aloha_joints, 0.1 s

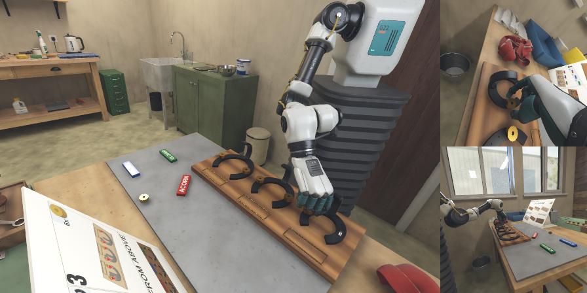R joints 18 18 92 31 -74 -20, 526 -305 55, 0 0 -100, 93 36 0, 10, tips 1 29 124, 28 62 126, 6 45 69, -10 42 62, -22 41 56. Torso joints 442. Base. Camera 929 -525 447, -87 -4 -50, -7 100 5
[0.306, 0.321, 1.597, 0.540, -1.295, -0.350, 0.10, 0.001, 0.029, 0.124, 0.028, 0.062, 0.126, 0.006, 0.045, 0.069, -0.010, 0.042, 0.062, -0.022, 0.041, 0.056, 0.442, 0.000, 0.000, 0.000]

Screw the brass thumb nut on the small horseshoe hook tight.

[0.306, 0.320, 1.598, 0.541, -1.295, -0.350, 0.00, 0.002, 0.038, 0.124, 0.027, 0.053, 0.125, 0.006, 0.045, 0.069, -0.010, 0.042, 0.062, -0.021, 0.041, 0.055, 0.442, 0.000, 0.000, 0.000]
